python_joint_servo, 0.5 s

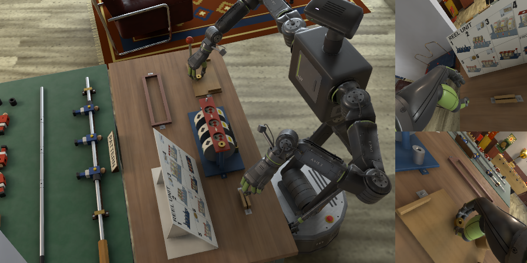R joints 71 95 -101 104 87 -24 -4, 382 -475 873, -1 0 -100, 98 21 -1, 19, tips 15 29 124, 24 63 125, 6 64 126, -10 41 58, -21 40 53. L joints 75 70 -60 120 61 -87 59, 470 314 1081, 1 -1 -100, -98 -21 -1, 34, tips 15 -23 124, 24 -72 125, 7 -71 126, -10 -40 66, -21 -39 60. Torso joints 456. Base. Camera 884 1036 2392, -19 -60 -77, -94 35 -4
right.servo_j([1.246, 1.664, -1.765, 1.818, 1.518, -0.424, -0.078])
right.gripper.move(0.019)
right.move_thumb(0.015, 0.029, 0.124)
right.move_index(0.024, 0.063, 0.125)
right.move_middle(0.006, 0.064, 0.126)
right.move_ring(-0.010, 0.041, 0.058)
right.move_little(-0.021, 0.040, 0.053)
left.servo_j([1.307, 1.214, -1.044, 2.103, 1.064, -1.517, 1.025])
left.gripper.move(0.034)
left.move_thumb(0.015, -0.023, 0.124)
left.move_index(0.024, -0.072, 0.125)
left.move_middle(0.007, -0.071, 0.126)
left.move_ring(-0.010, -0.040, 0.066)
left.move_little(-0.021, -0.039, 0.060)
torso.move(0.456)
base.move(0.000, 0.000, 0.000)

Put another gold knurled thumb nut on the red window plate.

right.servo_j([1.312, 1.721, -1.606, 1.971, 1.463, -0.649, 0.046])
right.gripper.move(0.005)
right.move_thumb(0.017, 0.042, 0.121)
right.move_index(0.023, 0.056, 0.123)
right.move_middle(0.006, 0.058, 0.124)
right.move_ring(-0.011, 0.043, 0.056)
right.move_little(-0.021, 0.041, 0.051)
left.move_middle(0.007, -0.071, 0.125)
